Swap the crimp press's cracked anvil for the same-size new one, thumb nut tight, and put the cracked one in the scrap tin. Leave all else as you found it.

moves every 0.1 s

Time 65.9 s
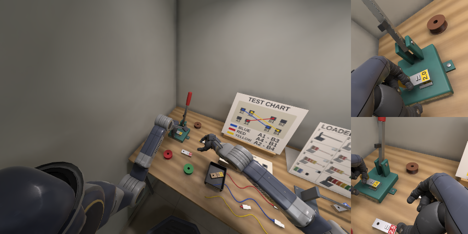C543 R534634340444580522538500593023t515520624i515574626m506543574r490541566l478539559e605612248 L498650373500600500469500405016t516477624i517436624m507456570r490459563l479460557e456631286

L487501512i499497500
L490501515i498493501
L495501516i497487503
L502501514i497483504
L508501511i497479504
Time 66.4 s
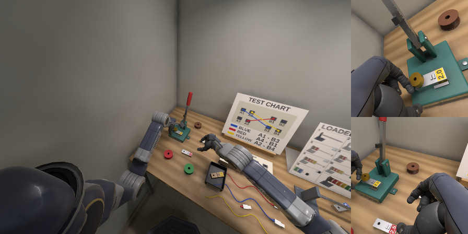C543 R534634341444580522538500593023t515520624i515574626m506543574r490541566l478539559e606612249 L495650380500600500470500405014t516477624i516440623m507456570r490459563l478460557e456629291

L513501504i498480503
L515500498i499489501
L512499493i500497500
L509498489t499500500i501506499m499501502r500500502l500500501
L505499487i501508499m499501503l500500502
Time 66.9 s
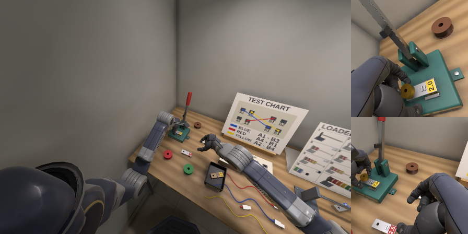C543 R534634340444580522538500593023t515520624i515574626m506543574r490541566l478539559e605612248 L501650378500600500469500405024t516477624i514421626m507456571r490459563l478460557e457628291

L502500487i501509499r500500502
L496500488i501511499
L491500489i501512499
L487500494i501511499
L484500500i500507499
